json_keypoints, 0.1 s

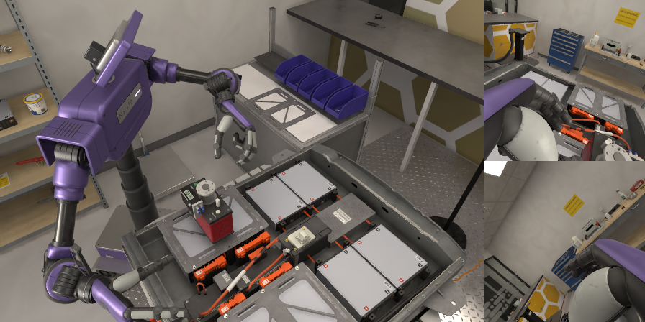R 642 -835 455, 85 53 -5, 53 -84 7, 168, tips 26 -19 216, 37 182 218, 7 183 219, -22 184 213, -49 181 180. L 674 -225 427, -18 -72 -67, -98 16 9, 70, tips 26 -34 217, 42 -130 219, 11 -131 219, -17 -70 115, -37 -68 104. Camera 979 -1303 1451, -17 71 -68, 98 19 -4
{"right": {"points": [540.6, -898.8, 461.4, 592.3, -756.0, 448.5, 692.2, -914.7, 462.3], "thumb": [26.2, -18.5, 216.2], "index": [36.9, 182.4, 218.3], "middle": [7.0, 183.2, 219.3], "ring": [-21.9, 183.9, 212.8], "little": [-49.1, 180.8, 180.0]}, "left": {"points": [695.4, -137.8, 507.4, 629.4, -217.1, 431.3, 718.1, -231.9, 423.3], "thumb": [25.7, -33.7, 217.2], "index": [41.8, -129.9, 219.0], "middle": [11.4, -130.6, 219.1], "ring": [-17.4, -70.4, 115.5], "little": [-37.3, -68.5, 104.3]}}

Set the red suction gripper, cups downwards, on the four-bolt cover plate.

{"right": {"points": [540.6, -898.8, 461.4, 592.3, -756.0, 448.6, 692.2, -914.8, 462.4], "thumb": [26.1, -18.5, 216.2], "index": [36.9, 182.3, 218.3], "middle": [6.9, 183.1, 219.3], "ring": [-22.0, 183.8, 212.8], "little": [-49.1, 180.7, 180.0]}, "left": {"points": [696.4, -137.9, 504.8, 630.5, -217.2, 428.7, 719.2, -232.0, 420.8], "thumb": [25.6, -33.6, 217.2], "index": [41.8, -129.8, 219.0], "ring": [-17.5, -70.4, 114.6], "little": [-36.8, -68.5, 104.5]}}
